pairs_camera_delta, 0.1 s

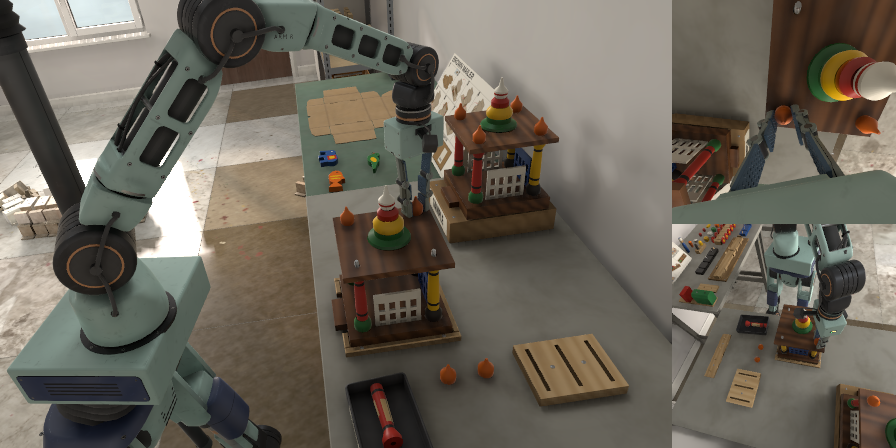R 159 -42 1033, 10 82 56, -88 34 -34, 27. Base. Camera 765, -10 -83 -55

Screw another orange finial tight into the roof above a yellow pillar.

position x=-1 y=+1 z=-3 rotation rx=+2.7 ry=+24.5 rz=+16.5 grip=-6 | base forward=+0 left=+0 turn_left=+0.0
